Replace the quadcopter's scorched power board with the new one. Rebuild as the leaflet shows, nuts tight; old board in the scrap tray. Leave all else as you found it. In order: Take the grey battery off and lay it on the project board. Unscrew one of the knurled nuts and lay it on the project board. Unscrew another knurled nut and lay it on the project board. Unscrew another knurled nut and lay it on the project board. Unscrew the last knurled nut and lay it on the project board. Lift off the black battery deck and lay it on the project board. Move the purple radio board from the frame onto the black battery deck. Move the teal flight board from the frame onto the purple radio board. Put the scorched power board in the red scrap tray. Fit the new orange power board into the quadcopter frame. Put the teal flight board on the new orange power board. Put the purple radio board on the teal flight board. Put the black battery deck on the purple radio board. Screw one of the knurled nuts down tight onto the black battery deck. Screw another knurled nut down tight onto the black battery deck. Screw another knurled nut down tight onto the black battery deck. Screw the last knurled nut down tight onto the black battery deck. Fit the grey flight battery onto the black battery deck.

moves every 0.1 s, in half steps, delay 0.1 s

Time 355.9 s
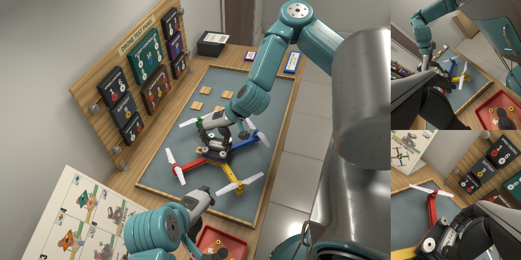C549 R501666379500600500406500535039t515520624i524574626m506574625e562600431 L490649306500600500461500408096t515512623i521396625m504394625e490608216

R500496500t500486500i500514500m500514500
hold
hold
Rt500497500
hold
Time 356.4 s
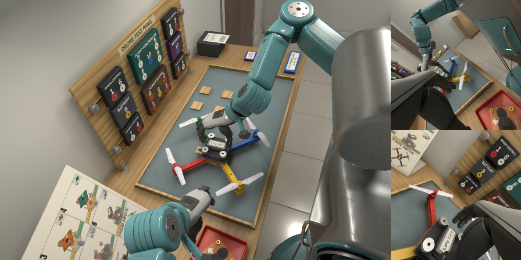C549 R501665379500600500406500535067t515506625i524588626m506588625e562600431 L490649306500600500461500408096t515512623i521396625m504394625e490608216

hold
hold
R500510500
R500520500
R500520500
R500516500
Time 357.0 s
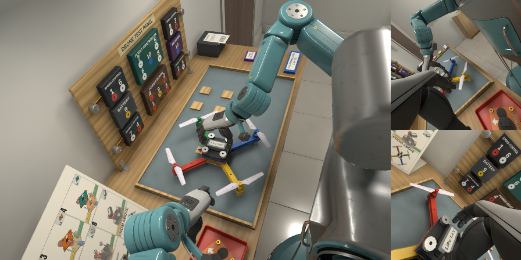C549 R501668379500600500406500535068t515505625i524588626m506588625e561601431 L490649306500600500461500408096t515512623i521396625m504394625e490609216

hold
hold
R500500500
Rt500505500i500496500m500494500
Rt500510500i500490500m500489500
Rt500511500i500489500m500488500
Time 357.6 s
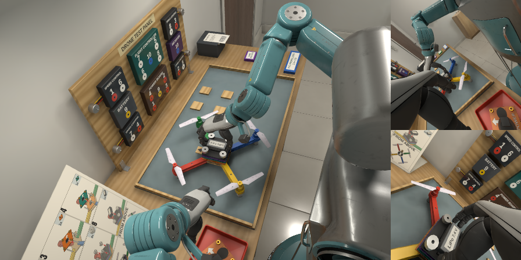C549 R501670379500600500406500535060t515509625i524584626m506583625e561602431 L490649306500600500461500408096t515512623i521396625m504394625e490608216

Rt500498500i500489500m500496500
Rt500502500i499501500m500499500
Rm500500499
hold
R500498500
R500496500
